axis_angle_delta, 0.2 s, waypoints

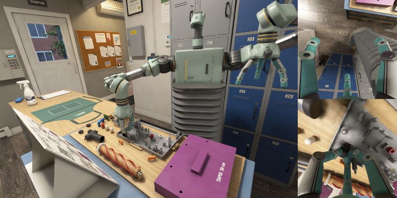R 436 -369 55, -1 -1 -100, 42 91 -2, 11, tips 0 -22 146, 8 5 145, -8 5 145. L 344 224 287, 0 0 -100, 21 -98 0, 142, tips 0 82 147, 71 -41 147, -71 -41 147. Base. Camera 1006 -72 445, -91 -25 -34, -24 97 -7

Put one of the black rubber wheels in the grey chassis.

right position: 0.0 0.0 0.1; gripper: 0.0; thumb: 0.0 0.2 -0.1; index: 0.0 -0.1 0.0; middle: 0.0 -0.1 -0.1
left position: 0.0 0.0 0.0
base: 0.0 0.0 0.0
